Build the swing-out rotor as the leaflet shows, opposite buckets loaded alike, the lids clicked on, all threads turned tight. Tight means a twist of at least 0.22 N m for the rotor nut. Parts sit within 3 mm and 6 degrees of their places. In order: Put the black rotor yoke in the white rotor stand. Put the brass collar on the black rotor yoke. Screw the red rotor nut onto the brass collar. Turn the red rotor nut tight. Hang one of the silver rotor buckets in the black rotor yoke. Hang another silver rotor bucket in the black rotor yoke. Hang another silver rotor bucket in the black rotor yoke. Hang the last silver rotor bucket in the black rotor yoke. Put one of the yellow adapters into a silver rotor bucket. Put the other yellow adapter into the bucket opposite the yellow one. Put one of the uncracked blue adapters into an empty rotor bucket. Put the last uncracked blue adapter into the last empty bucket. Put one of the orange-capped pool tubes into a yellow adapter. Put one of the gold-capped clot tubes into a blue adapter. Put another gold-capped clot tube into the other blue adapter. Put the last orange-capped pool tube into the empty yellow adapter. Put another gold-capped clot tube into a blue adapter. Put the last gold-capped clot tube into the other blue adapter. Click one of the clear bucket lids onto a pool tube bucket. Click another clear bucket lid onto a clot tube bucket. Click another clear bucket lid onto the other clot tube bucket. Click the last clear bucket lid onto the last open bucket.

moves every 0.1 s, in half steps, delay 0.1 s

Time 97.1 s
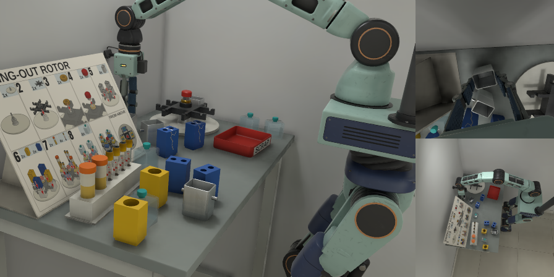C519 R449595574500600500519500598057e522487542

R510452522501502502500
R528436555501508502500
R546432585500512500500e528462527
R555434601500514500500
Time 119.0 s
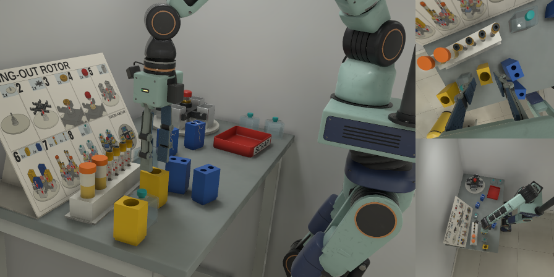C519 R480587470500600500546500589052e545459484

R500522500501500502473
R500510500
hold
hold
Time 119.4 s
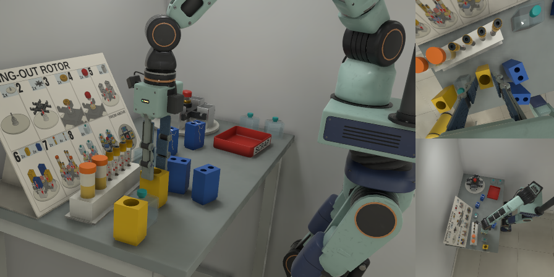C519 R480591470499600500546500589036e543461483

hold
hold
R502496499
R500476500
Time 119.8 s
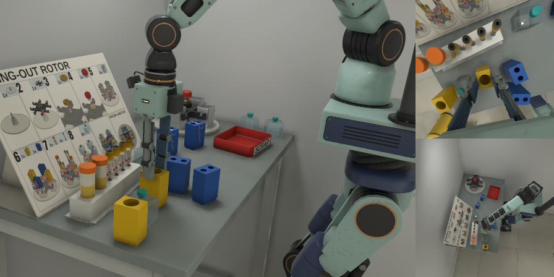C519 R480591470499600500546500589035e543461483

R501446504
R502414516
R505394532
R508398558499500498500
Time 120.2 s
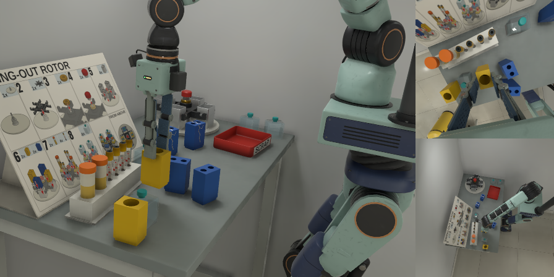C519 R480577473499600500546500589035e548455486

R508412583
R510440605
R514464617
R515482622500498500500
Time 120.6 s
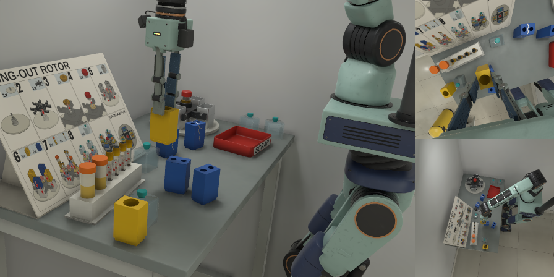C519 R483560492499600500546501589035e557445497

R516492624
R514496627502498499500
R514498625
R516498624
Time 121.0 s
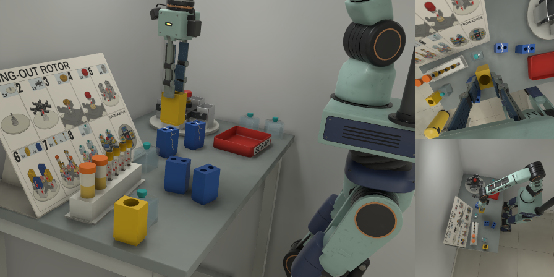C519 R486559520499600499544501590035e560441508

R516496626e493502533
R514496627502498499500
R514496625
R516496624
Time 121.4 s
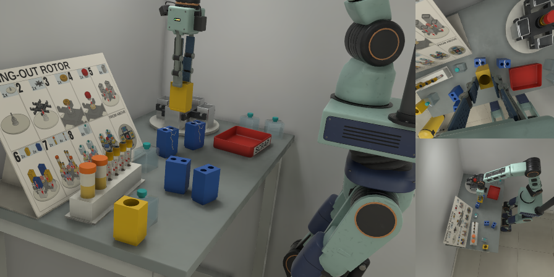C519 R489558548500600500543500590035e558441517

R516496624500498500500
R516498624
R514496627
R514496627
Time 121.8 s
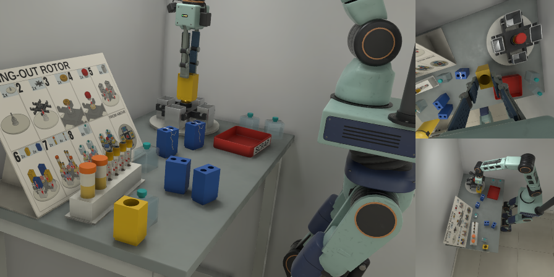C519 R493557575500600499542501591035e554444528

R514496627502498499500
R516498624
R515498622
R516498624502500501500
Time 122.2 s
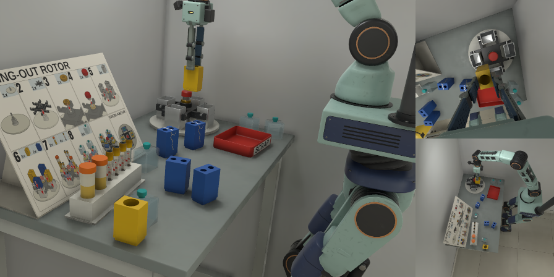C519 R496556603501600499542501591035e550451542

R515504620502498501500e483550567
R512528603e482554561
R509552576
R503554543
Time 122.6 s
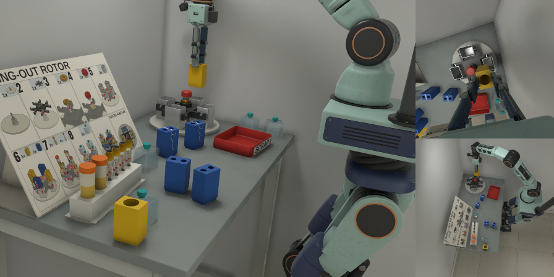C519 R499560628501600499541500591035e545462557

R502544516
R500522500
R499506498
hold
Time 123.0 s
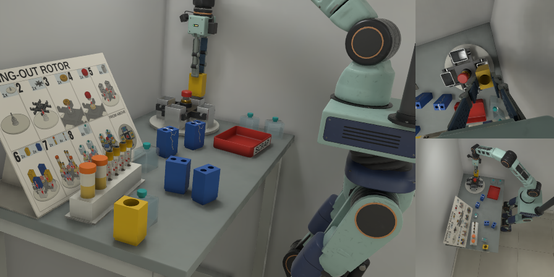C519 R500568631500600500541500591035e544467562

hold
R496504501
R494512500
R496520499
R499528498
